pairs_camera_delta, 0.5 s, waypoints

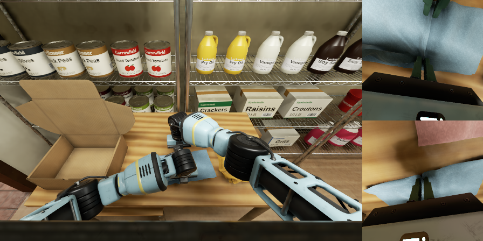R -9 179 711, 1 85 53, 100 -5 6, 8. L 6 254 633, -1 55 83, 100 -6 6, 8. Base. Head 0 44. Camera 1438, 0 -72 -69

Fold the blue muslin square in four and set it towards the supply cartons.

R: position x=+0 y=+0 z=+0 rotation rx=+0.2 ry=+0.1 rz=-0.1 grip=-4 | L: position x=+0 y=+0 z=-1 grip=-5 | base forward=+0 left=+0 turn_left=+0.0 | head pan=+0.0 tilt=-0.7
